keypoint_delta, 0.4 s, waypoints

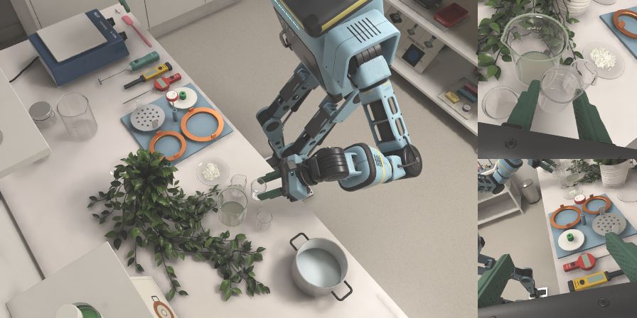R -258 865 1133, 51 44 -74, -84 8 -53, 110. L 103 1030 572, -78 62 0, 1 0 100, 40. Camera 2022, 3 84 54, 100 -4 0

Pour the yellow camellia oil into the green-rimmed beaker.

R500500500 L474435475516518440518515518
